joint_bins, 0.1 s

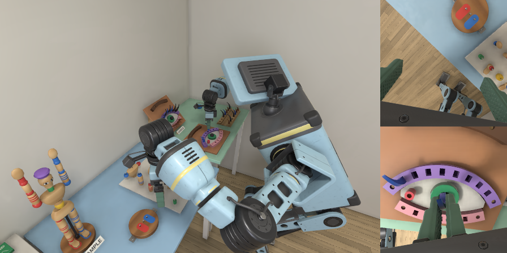R joints -24 131 63 119 105 -79 54, 460 -230 841, 0 -2 -100, 18 -98 2, 8. L joints 150 64 -86 91 -79 114 -130, 501 427 997, 1 0 -100, 34 -94 0, 110. Torso joints 264. Base. Camera 299 818 1492, 22 -82 -53, -97 -26 -1

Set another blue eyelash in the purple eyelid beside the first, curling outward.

123 137 128 123 126 133 129 0 128 128 128 128 128 128 128 255 128 128 128 128
